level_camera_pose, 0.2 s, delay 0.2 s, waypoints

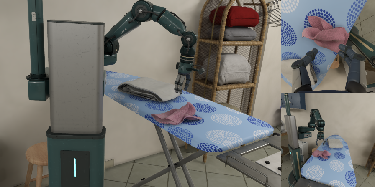R 208 338 1229, -3 100 4, -59 2 -81, 50, tips 0 -32 122, 10 31 123, -10 32 123. Camera 1385, 2 29 96, 100 -6 0
R552584557497600504441502419050t500500500i500500500m500500500

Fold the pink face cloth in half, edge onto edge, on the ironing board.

R559587558491599512487511402050
